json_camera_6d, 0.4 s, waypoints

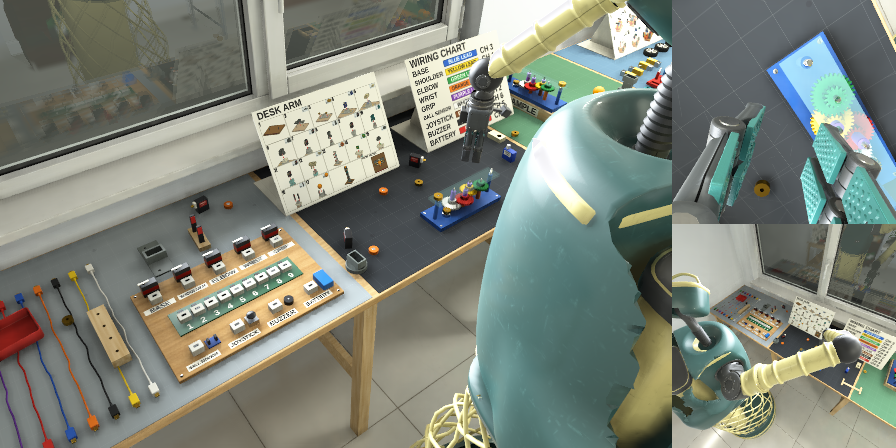R 385 -207 1551, 0 75 66, -25 64 -73, 42. Base. Camera 1017, 0 -75 -66
{"arm": {"position": [0.385, -0.207, 1.551], "rotation": [0.969, 0.160, -0.188, -0.247, 0.637, -0.730], "gripper": 0.042}, "base": [0.000, 0.000, 0.000]}

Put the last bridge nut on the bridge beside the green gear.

{"arm": {"position": [0.478, -0.288, 1.642], "rotation": [0.993, -0.081, 0.081, 0.114, 0.658, -0.745], "gripper": 0.042}, "base": [0.000, 0.000, 0.000]}
